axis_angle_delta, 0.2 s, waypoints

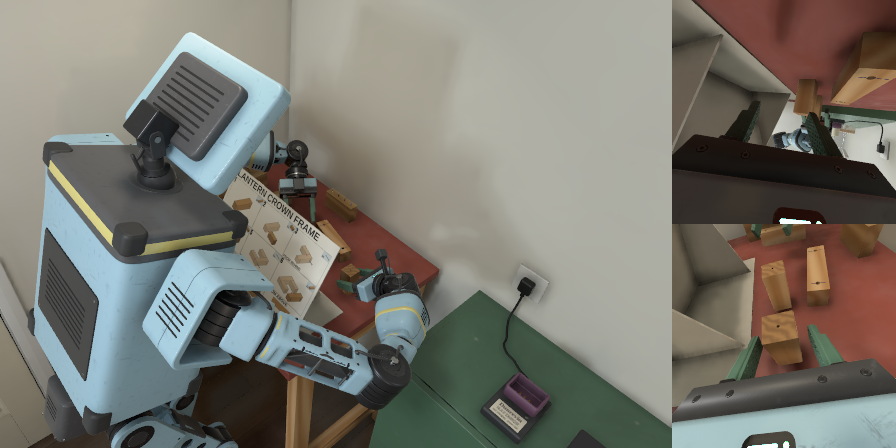R 513 -148 49, 1 87 -50, 100 -1 0, 64. L 526 91 96, -46 -70 -55, 84 -55 0, 64. Base. Camera -239 -782 1072, 55 52 -65, 73 -67 8

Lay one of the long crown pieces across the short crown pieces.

right position: 0.0 0.0 0.0
left position: 0.4 2.4 -0.3; rotation: 0.43 -0.31 -0.85 9.4
